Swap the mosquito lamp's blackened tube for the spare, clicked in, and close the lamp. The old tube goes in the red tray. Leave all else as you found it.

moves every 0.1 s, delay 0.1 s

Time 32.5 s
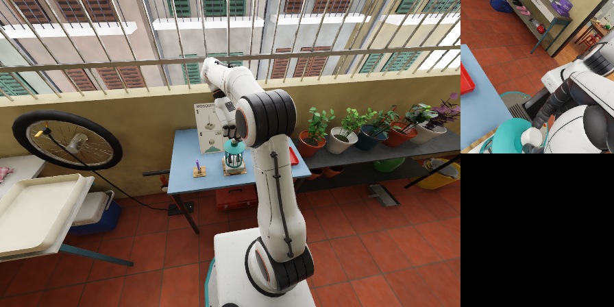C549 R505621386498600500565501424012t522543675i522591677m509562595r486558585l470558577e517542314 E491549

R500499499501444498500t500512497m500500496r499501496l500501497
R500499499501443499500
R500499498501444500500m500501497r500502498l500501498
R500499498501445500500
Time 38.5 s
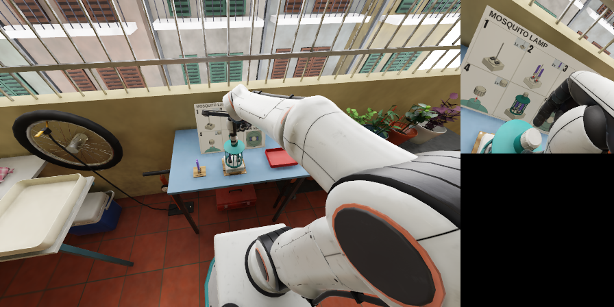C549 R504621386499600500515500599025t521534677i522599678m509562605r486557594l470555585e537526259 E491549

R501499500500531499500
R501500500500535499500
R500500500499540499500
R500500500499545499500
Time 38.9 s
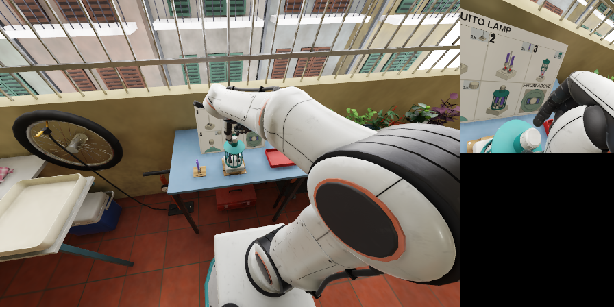C549 R504620386498600501559500580025t521534677i522599678m509562605r486557594l470555585e534526266 E491549

R501500501499549499500
R501501500498551499500
R501502500498553499500
R501502500498555500500
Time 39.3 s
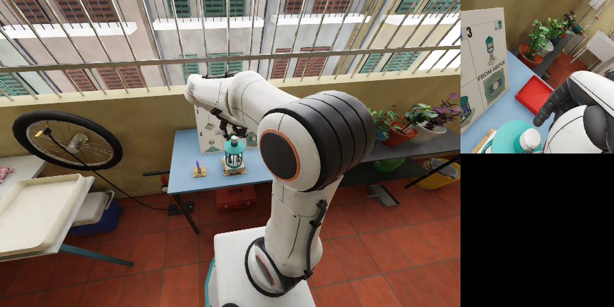C549 R505620386499600502598501519025t521534677i522599678m509562605r486557594l470555585e524528284 E491549

R501501499498557500500
R502501499498557500500
R501502499498557501500
R502502499498557501500
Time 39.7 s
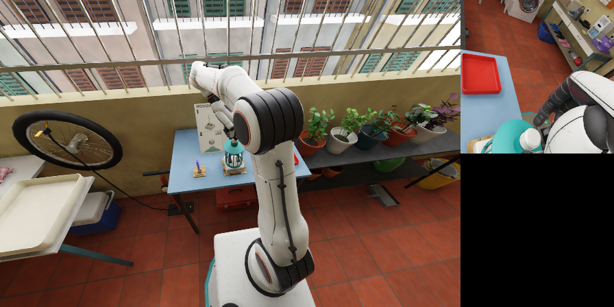C549 R505620386501600502571501430025t521534677i522599678m509562605r486557594l470555585e516540311 E491549

R502501499499556502500
R502501499499550502500
R502500498499543502500
R501499498499534502500
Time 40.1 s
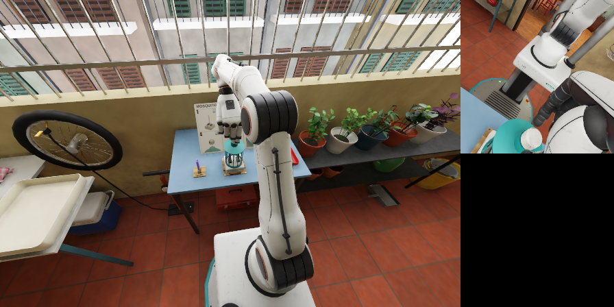C549 R505621386501600500510500401025t521534677i522599678m509562605r486557594l470555585e520545319 E491549

R500498499500519502500
R500499499
hold
hold
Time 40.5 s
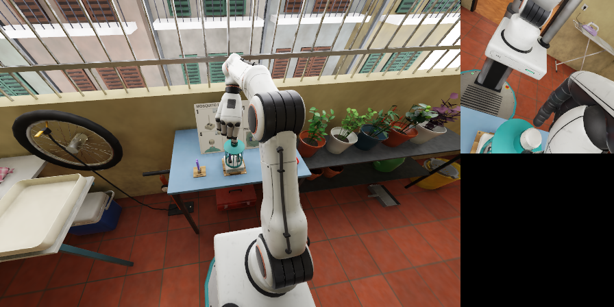C549 R505621386500600500486500401025t521534677i522599678m509562605r486557594l470555585e524545319 E491549

R501500499t500504500i499497500
R502500499500500500500t500510500i500491500
R502500498t500512500i500489500
Rt500501500i500499500
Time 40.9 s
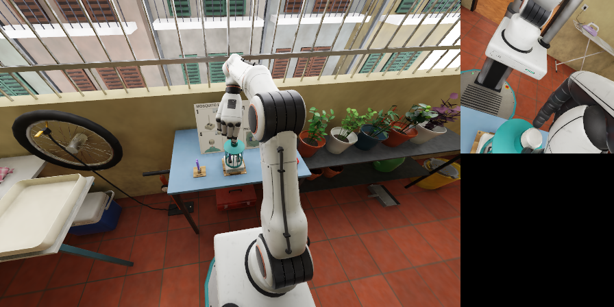C549 R505621386500600500486500401014t521542677i522592678m509562605r486557594l470555585e524544319 E491549

R500499499500499500500t501504499i501497499m500500499r500500498l500501499
R500500499500496500500t501510497i501492497m500500496r500500496l500500496
R500500499500487500500t502514496i502487496r500500496l501500496
R501499499500477500500m500500495r500500496l501501496
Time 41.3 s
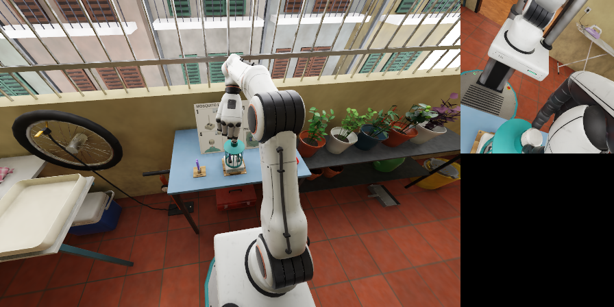C549 R505621386500600500495500400012t522543676i522591677m509562602r486557590l470555581e523545319 E491549

R500500499500464500500t501513497i502488497m500500495r500500496l501501496
R500500499500454499500t500513497r500500496
R500499499500448499500i501488497m500500496r500501496l500501497
R500500499500445499500m500500496r500501496l500501497
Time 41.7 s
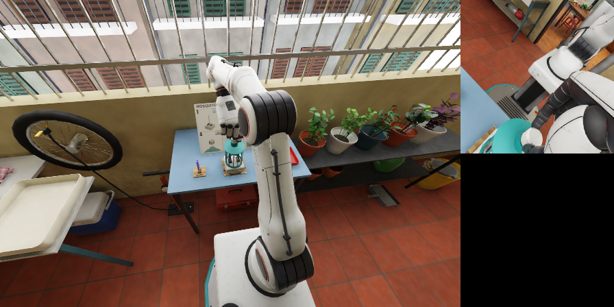C549 R505621386499600500547501412012t522543676i522590677m509562597r486557586l470556578e519544317 E491549

R500500498501443499500
R500500498501444499500m500500496r499501496l500501497
R500500499501444499500
R500500499501443499500m500501497r499502498l500501498
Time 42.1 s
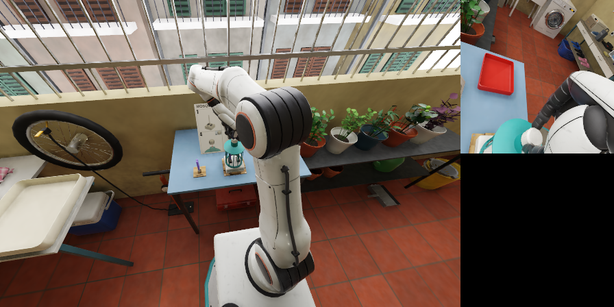C549 R505621386499600499597501477012t522543676i522590677m510562592r486558582l469558574e517535302 E491549

R500500498501445499500
R500500498501449500500m500502498r500502499l500501499
R501500498501450500500
R501500498502451501500
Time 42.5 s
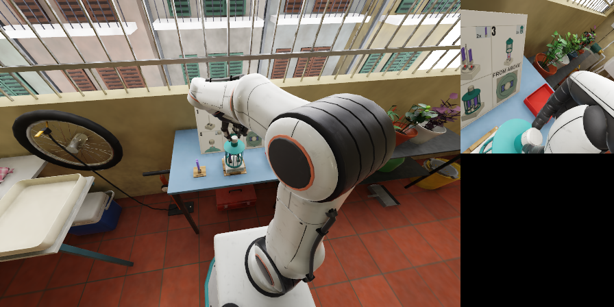C549 R505621387500600498583501555013t522543676i522590677m510564589r486560580l469559572e526528281 E491549

R501500498502454501500
R501500498502462501500
R501500498501470501500
R502500498501473501500
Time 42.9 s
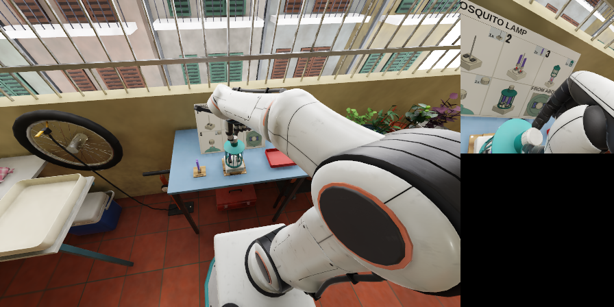C549 R504621387501600499534501594013t522543676i522590677m510564589r486560580l469560572e535526265 E491549

R502500499501474502500
R502500499501477502500
R502500500501480501500t498512497i502487497r500501499
R502500500501481501500
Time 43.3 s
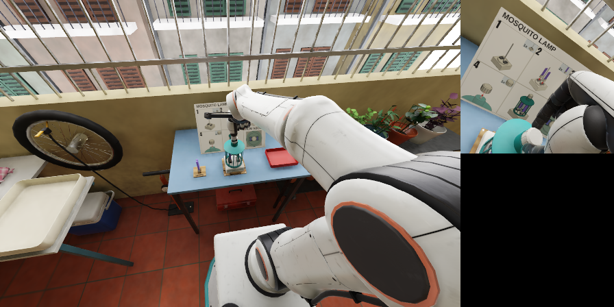C549 R504621386501600499497501600013t522543676i522591677m510564589r486560580l469560572e536526259 E491549

R502500500500480501500
R502501500500480501500
R502501500500480501500
R502500500500480501500
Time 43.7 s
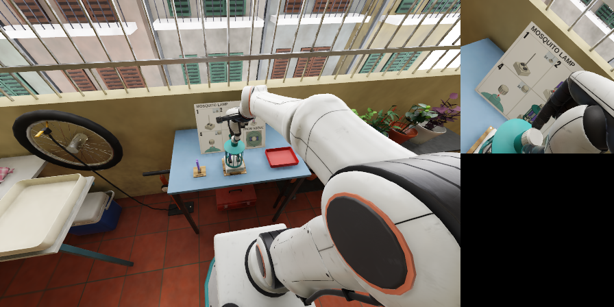C549 R504621386501600500467501594013t521543676i522590678m510564589r486561579l469560572e535526259 E491549

R502501500500480501500
R501501500500479501500
R501500501500479501500
R502501501499477501500
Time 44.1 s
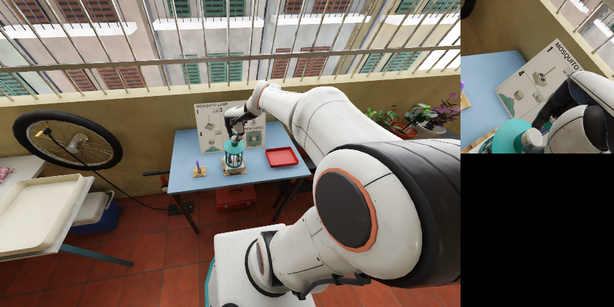C549 R504621386501600501439500579013t521543676i522590678m510564589r486561579l469560572e534526264 E491549

R502500501499472501500
R501500501499468501500
R501500501499466501500
R501500501499460501500
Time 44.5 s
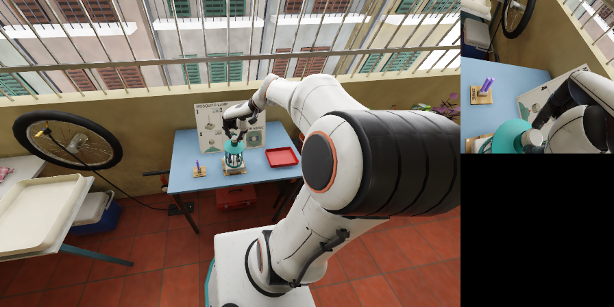C549 R504621386501600501411500546013t521543676i522590678m510564589r486561579l469560572e534526274 E491549

R502500501498456500500
R501500501498453500500
R501500501498452500500
R501500501498460500500
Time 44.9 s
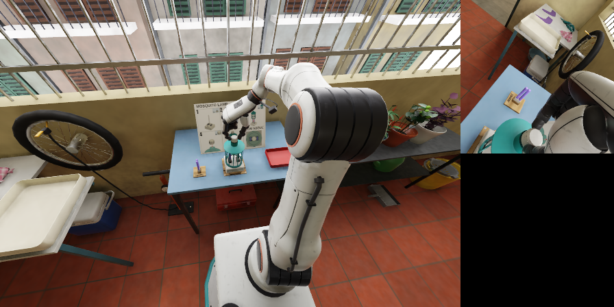C549 R504621386500600502402500479013t521543676i522590678m510564589r486561579l469560572e535530294 E491549

R500500500497479500500
R500500499497494499500
R500500499
hold
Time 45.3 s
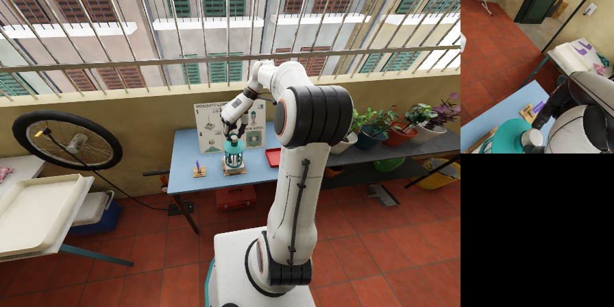C549 R505621386500600500412500453013t521543676i522590678m510564589r486561579l469560572e534535305 E491549

Rt500508498i501492498
R500498499t500501500i500499500
R500497499500502500500t500499500i500501500
R500497499501507500500t500499500i500502500
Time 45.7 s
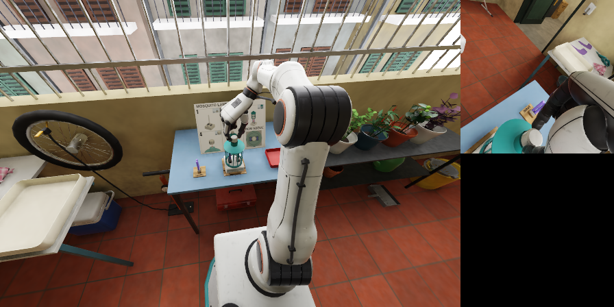C549 R504620386500600500411500454015t521541677i522591678m510564589r486561579l469560572e534535305 E491549

R500498499501517500500t500499500i500502500
R501498499500533500500t500498500i500502500
R501499498501545501500t500493500i500506500m500498504r500498503l501498503
R501499498502548501500m500498508r500499505l500498505
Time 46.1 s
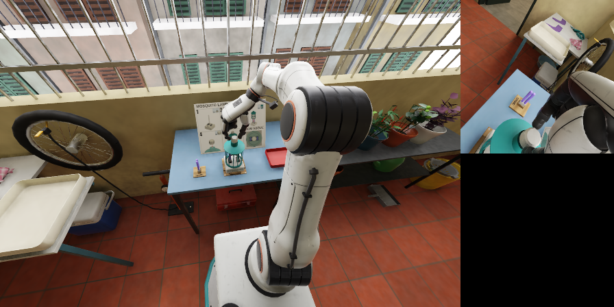C549 R504620386501600498401500488018t521539677i522594678m510564589r486561579l469559572e535532299 E491549

R501498498502546500500m499499508r500496507l501497508
R501498499502541500500t501499500m499500509r500498508
R501498499503536500500m500500503r500499506l500500504
R501499499503532500500m500500503r500501505l501500502
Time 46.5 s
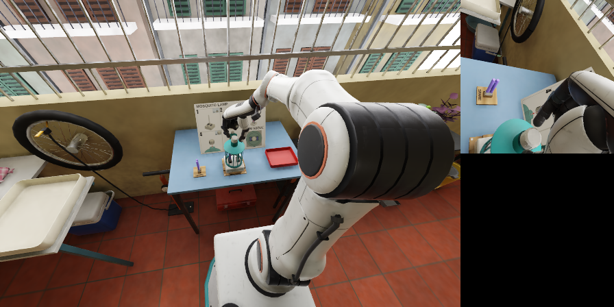C549 R504620386500600498414501551025t521534677i522599678m509562600r486557589l469556580e535527279 E491549

R500499499502530500500m500500503r500500503l501500502
R500499499502528500500r500500503l501500502
R500499499502524499500m500500503l500500502
R500499499502521499500m500500503l500499502
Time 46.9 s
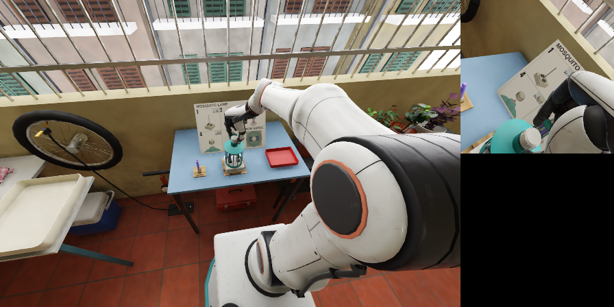C549 R505620386499600499444501583025t521534677i522599678m509562603r486557593l470556583e534526265 E491549

R500499499501520500500
R500499499501519500500
R500499499501519499500
R500499499501520499500
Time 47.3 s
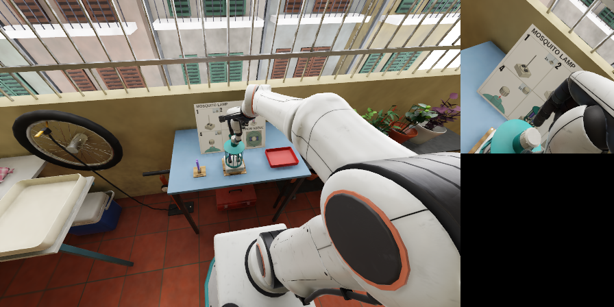C549 R505620386499600499472500596025t521534677i522599678m509562605r486557594l470555585e535526259 E491549

R500499500501520499500
R500499500500520499500
R500500500500520499500
R500500500500520499500
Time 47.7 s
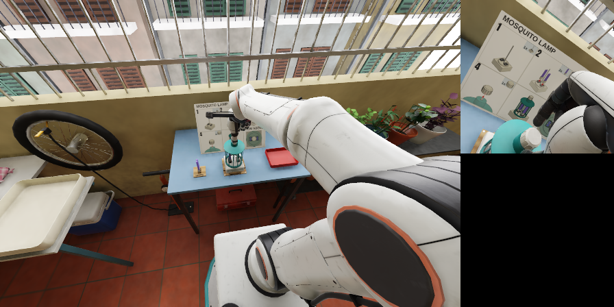C549 R504620386499600500503500600025t521534677i522599678m509562605r486557594l470555585e536526258 E491549

R500500500500521499500
R501499500500527499500
R501499500500533499500
R500500500499537499500
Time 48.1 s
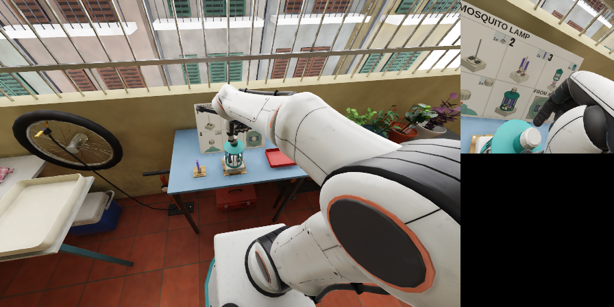C549 R505620386499600500539500592025t521534677i522599678m509562605r486557594l470555585e536526262 E491549

R500500500499542499500
R501500501499547499500
R501500500499550499500
R501501500498552499500
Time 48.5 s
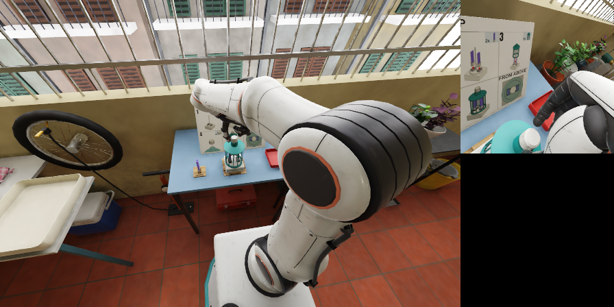C549 R505620386499600501588500548025t521534677i522599678m509562605r486557594l470555585e529527276 E491549

R501501500498553499500
R501502500498556500500
R501502499498557500500
R502502499498557501500
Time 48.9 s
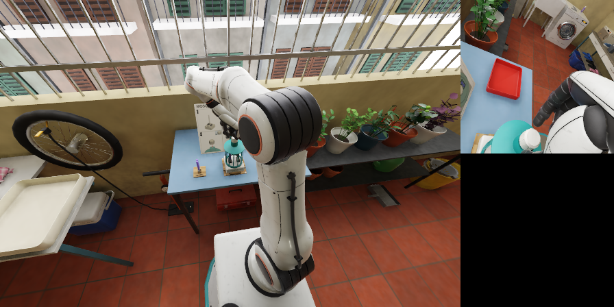C549 R505620386500600502595501468025t521534677i522599678m509562605r486557594l470555585e518533298 E491549

R502501499498557501500
R502501499499557501500
R501501499499554501500
R502500499499548502500
